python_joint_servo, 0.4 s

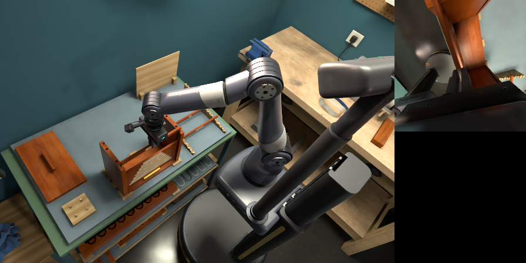R joints -47 33 82 -1 66 -43, 375 337 288, 0 -3 -100, 100 1 0, 8. Torso joints 580. Base. Camera -63 687 1146, 36 -49 -79, -65 -74 17
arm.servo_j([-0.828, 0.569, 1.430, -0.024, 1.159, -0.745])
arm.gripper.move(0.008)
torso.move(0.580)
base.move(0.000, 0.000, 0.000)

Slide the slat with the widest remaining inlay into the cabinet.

arm.servo_j([-0.830, 0.599, 1.446, -0.017, 1.113, -0.745])
arm.gripper.move(0.000)
